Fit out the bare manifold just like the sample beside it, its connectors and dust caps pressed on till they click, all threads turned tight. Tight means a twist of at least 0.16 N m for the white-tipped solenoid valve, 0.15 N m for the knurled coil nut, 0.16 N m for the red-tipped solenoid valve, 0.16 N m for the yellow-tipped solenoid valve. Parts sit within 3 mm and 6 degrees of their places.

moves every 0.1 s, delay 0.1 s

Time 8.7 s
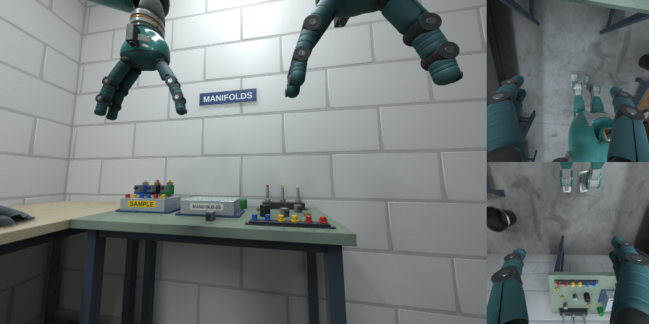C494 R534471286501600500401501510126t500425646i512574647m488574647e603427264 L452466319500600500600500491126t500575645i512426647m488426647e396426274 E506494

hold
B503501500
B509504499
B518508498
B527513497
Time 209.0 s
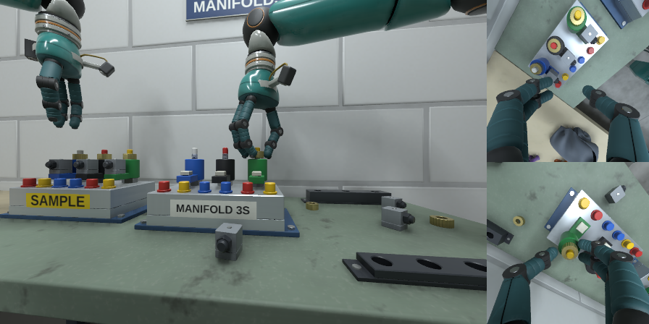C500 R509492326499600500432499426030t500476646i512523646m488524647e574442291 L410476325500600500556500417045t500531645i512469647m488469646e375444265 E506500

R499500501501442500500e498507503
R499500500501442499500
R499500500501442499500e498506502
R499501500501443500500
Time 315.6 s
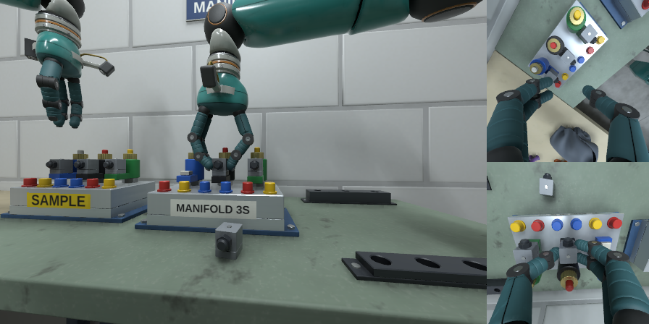C500 R491498319498600500400498508018t500482645i512518646m488518646e562442293 L410476325500600501556500417045t500531645i512469647m488469646e375444265 E506500

R501518501t500526487i500480492m500479492
R501517501
R500512501
R500507501
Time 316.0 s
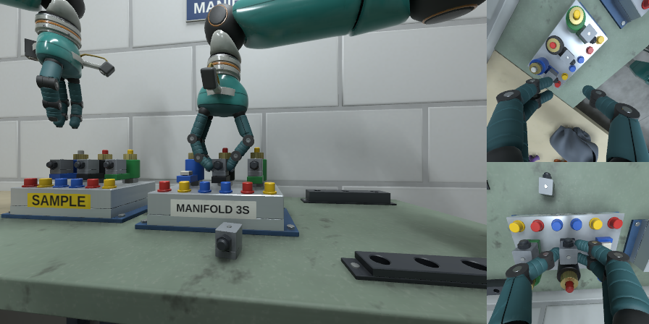C500 R491498319497600501400497508018t500482644i512518645m488517646e562442293 L410476325500600500556500417045t500531645i512469647m488469646e375444265 E506500

R500502500
R500497500
R500497500e499495498
Rt500523489i500481493m500481492
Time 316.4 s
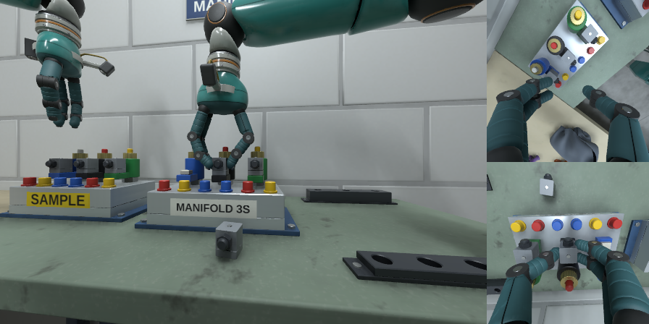C500 R491498318498600500400498508018t500482644i512518646m488518646e562442293 L410476325500600500556500417045t500531645i512469647m488469646e375444265 E506500

Rt500525489i500480493m500480492
Rt500526488i500479492m500479492
Rt500520491i500484494m500484494
Rt500507497i500495498m500494498
Rt500499500i500501500m500501500
Rt500498500i500502500m500502500
Rt500497500i500503500m500503500
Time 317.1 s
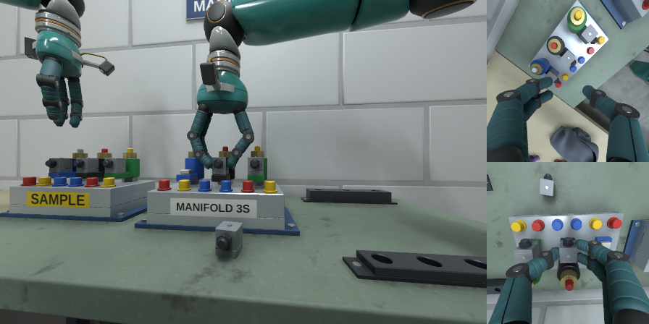C500 R491497319498600500400498508021t500481645i512519646m488519647e562441292 L410476325500600500556500417045t500531645i512469647m488469646e375444265 E506500

Rt500496500i500504500m500504500
Rt500494500i500505500m500506500
hold
hold
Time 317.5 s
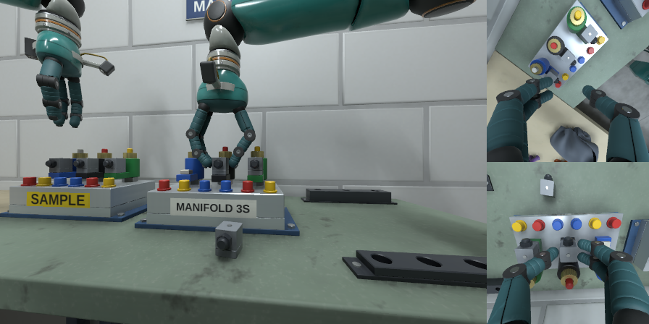C500 R491497319498600500400498508032t500475645i512524647m488524647e562440292 L410476325500600500556500417045t500531645i512469647m488469646e375444265 E506500

Rt500498500
R500499500i500501500
R500492500
R500484499
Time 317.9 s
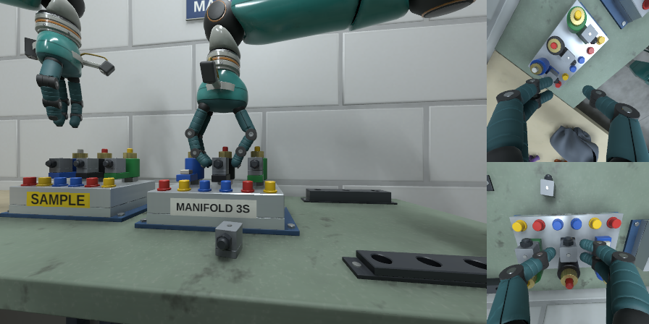C500 R491496319498600500400498508036t500473645i512526647m488526647e562440292 L410476325500600500556500417045t500531645i512469647m488469646e375444265 E506500

R502480494500501500500
R504481486500503500500
R507493471500506499500
R511508458500509499500e519490494
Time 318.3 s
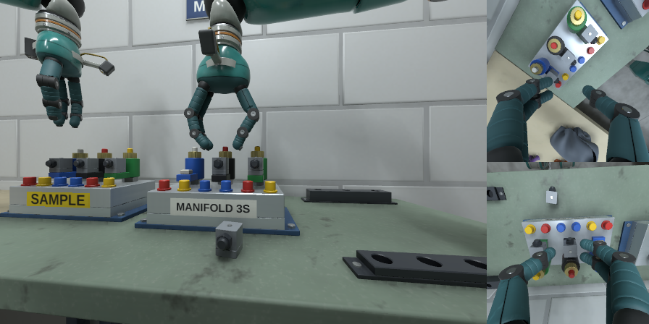C500 R492489314498600500401498512037t500472645i512526647m488526647e563437291 L410476325500600500556500417045t500531645i512469647m488469646e375444265 E506500

R513518453500511499500e520492494
R512523455499511499500e515497496
R507532470499507499500
R503538487499503499500
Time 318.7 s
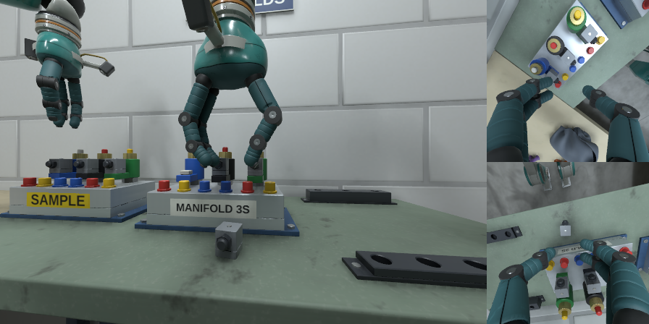C500 R497499294500600501404500527037t500472645i512526647m488526647e571435289 L410476325500600500556500417045t500531645i512469647m488469646e375444265 E506500

R501533496
R501523499
R500511500
hold
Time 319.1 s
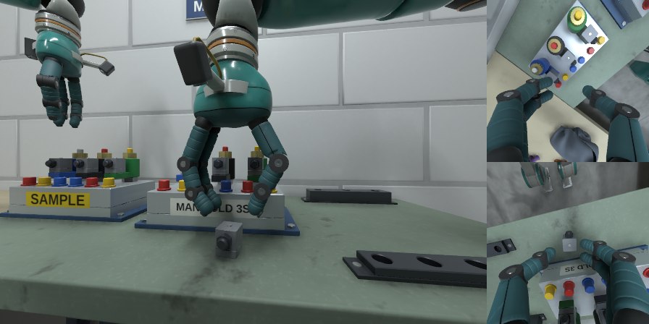C500 R498510293500600500404501527037t500472645i512526647m488526647e571440291 L410476325500600500556500417045t500531645i512469647m488469646e375444265 E506500

hold
R500500500
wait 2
R499507501
R499514501500499500500t500503500i500496500m500496500
R499517501t500504500i500495500m500495500
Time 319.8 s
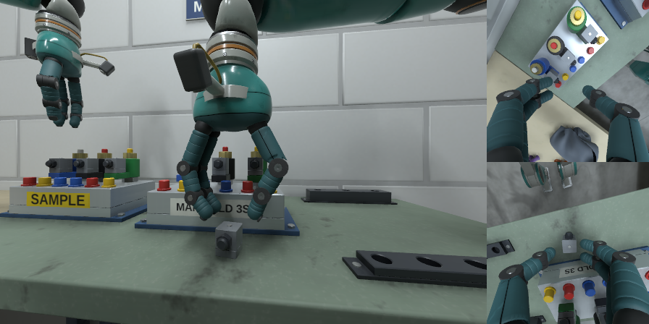C500 R498512293500600500404500527036t500473645i512526647m488526647e570442292 L410476325500600500556500417045t500531645i512469647m488469646e375444265 E506500

R500516500t500504500i500495500m500495500e498504502
R500510500t500504500i500495500m500495500e499502501
Rt500504500i500495500m500495500
Rt500504500i500495500m500495500
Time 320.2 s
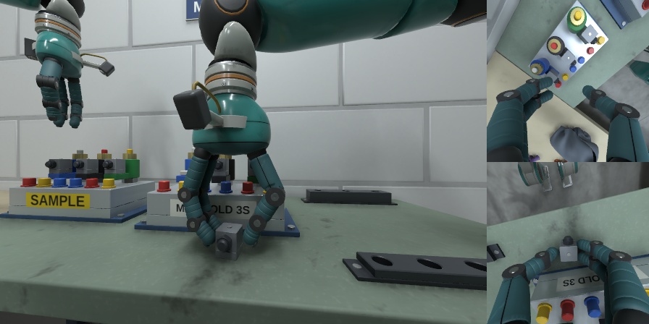C500 R497518293500600500404500526025t500478645i512520647m488520647e570444293 L410476325500600500556500417045t500531645i512469647m488469646e375444265 E506500

Rt500504500i500495500m500495500
Rt500501499i500499499m500498499
Rt500506498i500495498m500495498
Rt500511496i500492497m500492497
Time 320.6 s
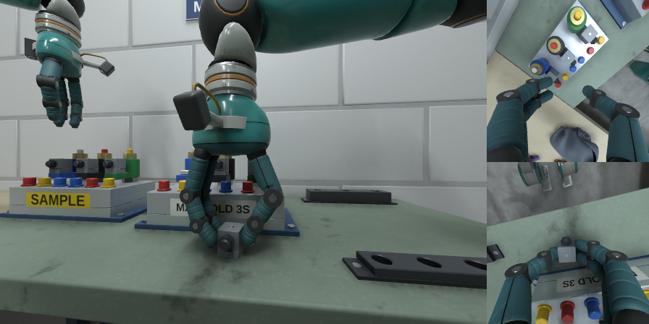C500 R497518293500600500404500526022t500479646i512518647m488518647e570444292 L410476325500600500556500417045t500531645i512469647m488469646e375444265 E506500

R500499500t500513496i500491497m500491497
R500495500i500491497m500490497
R500490500t500512496i500490497
R500487500
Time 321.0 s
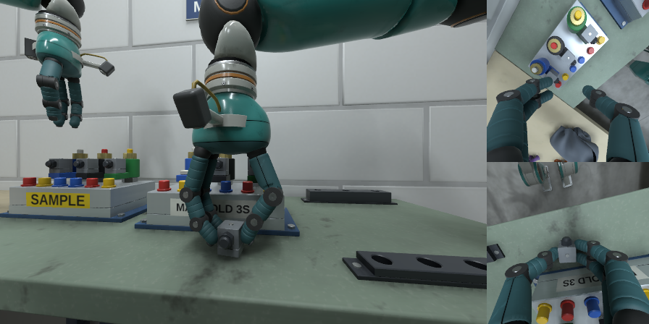C500 R497516293500600500404500527020t500480645i512517646m488517647e570443292 L410476325500600500556500417045t500531645i512469647m488469646e375444265 E506500

R500488500
R500493500
hold
hold
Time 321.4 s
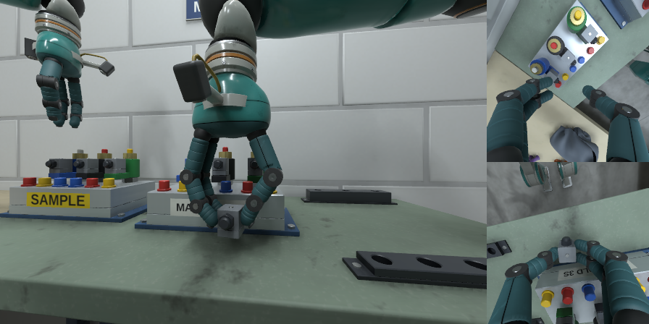C500 R497512293500600500404500527020t500480645i512517646m488517647e570441291 L410476325500600500556500417045t500531645i512469647m488469646e375444265 E506500

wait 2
R499493500t500519492i500485494m500485494
R498484501t500525488i500480492m500480492
R495473506500499500500t500526487m500479491
R491465512500497500500i500479492e491485495
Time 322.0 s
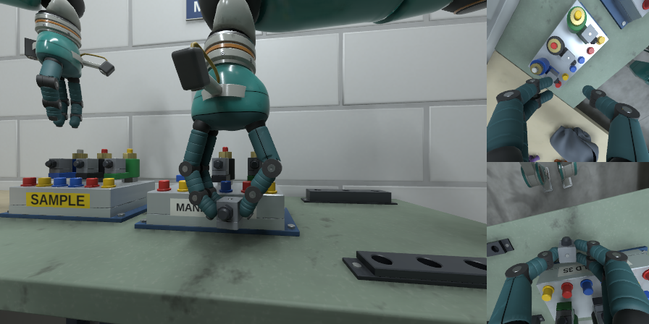C500 R497507294500600500404500526019t500481645i512517646m488517646e570439291 L410476325500600500556500417045t500531645i512469647m488469646e375444265 E506500

R482464522500496500500i500479491e481485496
R474467531500495500500t500525488
R469472537500493500500
R468477539501493500500
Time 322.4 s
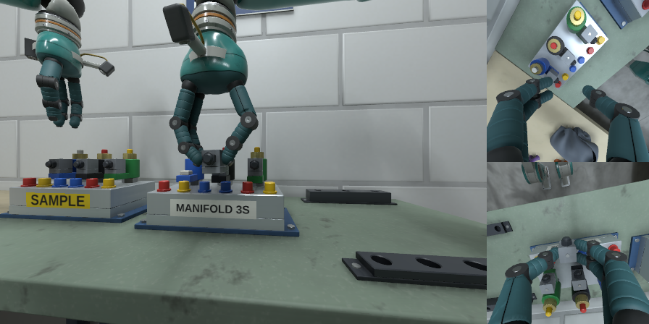C500 R488492305501600499402501520018t500481644i512517646m488517646e558435290 L410476325500600500556500417045t500531645i512469647m488469646e375444265 E506500

R472481535501494501500
R477487528501495501500
R486503519501497500500
R493517510501498500500
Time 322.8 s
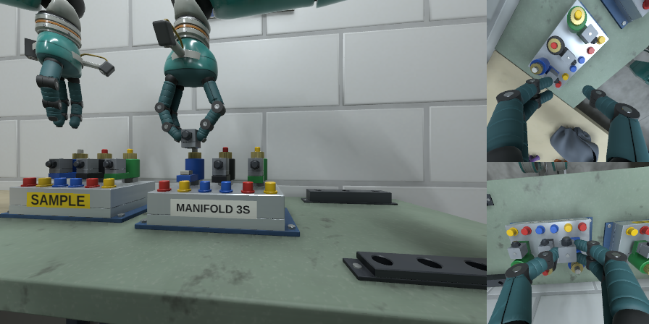C500 R478486317500600499401500512018t500481644i512517646m488517646e546436289 L410476325500600500556500417045t500531645i512469647m488469646e375444265 E506500

R497521505e499508503
R499517501
R500509499
R500503500
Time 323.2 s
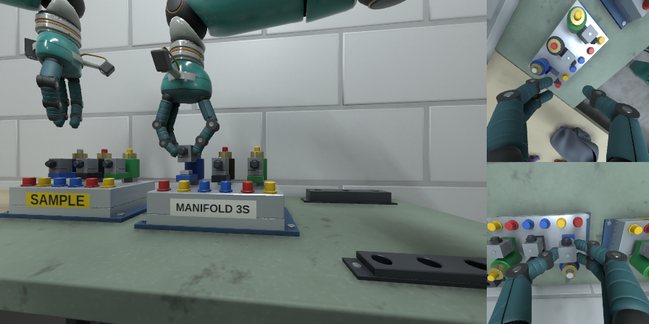C500 R476493320500600500400500510018t500481644i512517646m488517646e543440290 L410476325500600500556500417045t500531645i512469647m488469646e375444265 E506500

hold
hold
hold
R500504502499502502500
R500508503499503503500
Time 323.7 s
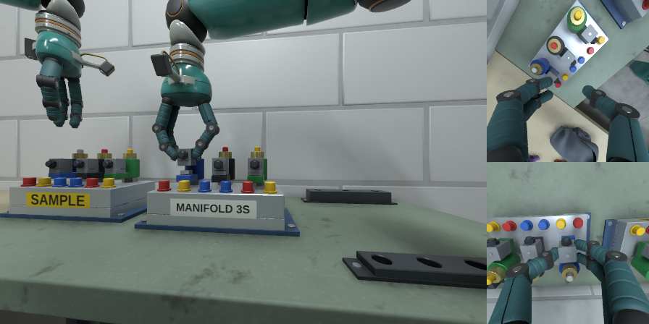C500 R476494320500600500401500510018t500481644i512517646m488517646e544441291 L410476325500600500556500417045t500531645i512469647m488469646e375444265 E506500

R500510502499502502500
R500510501
R500511500
R500512500
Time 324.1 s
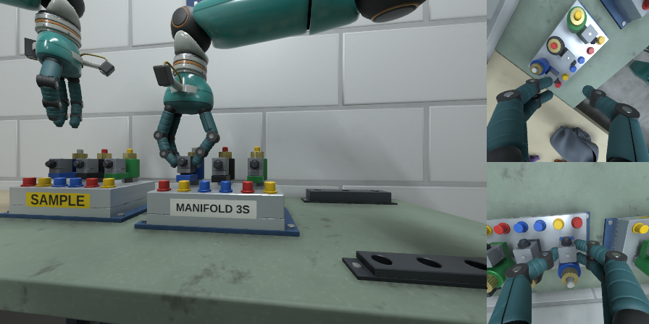C500 R475498321497600499401497513018t500481644i512517646m488517646e545443292 L410476325500600500556500417045t500531645i512469647m488469646e375444265 E506500

R501515501
R501518501
R500518501
hold
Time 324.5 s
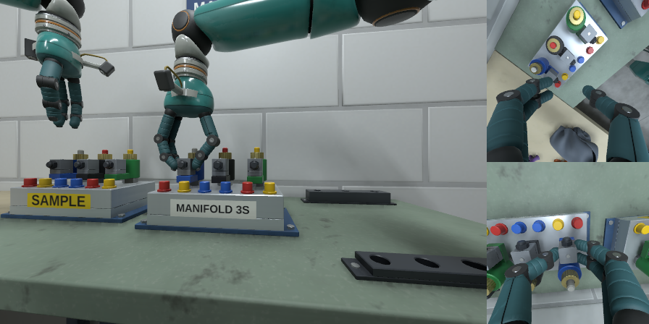C500 R475499321496600500401496513018t500482644i512517646m488517646e546444293 L410476325500600501556500417045t500531645i512469647m488469646e375444265 E506500

R500512501
R501507501
R501502501
R501498501
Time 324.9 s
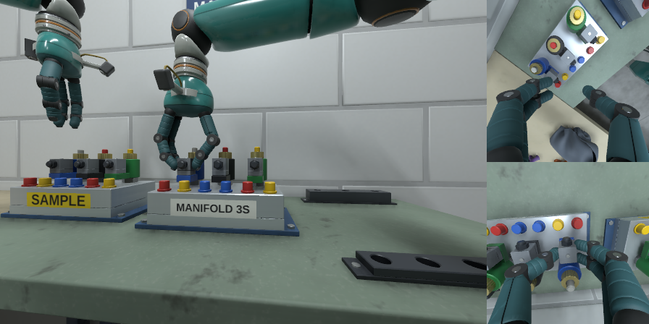C500 R475498321497600499401497513018t500482644i512517646m488517646e545443292 L410476325500600500556500417045t500531645i512469647m488469646e375444265 E506500

R500497501e499496498
Re499495498
hold
hold
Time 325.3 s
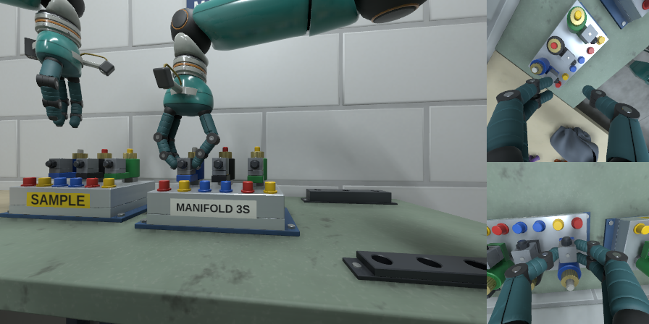C500 R475498321497600499401497513018t500481644i512517646m488517646e545443292 L410476325500600501556500417045t500531645i512469647m488469646e375444265 E506500

Rt500519492i500484494m500484494
Rt500507498i500494499m500494499
Rt500499500i500501500m500501500
Rt500498500i500502500m500502500
Rt500497499i500503499m500503499
Rt500497500i500504500m500504500
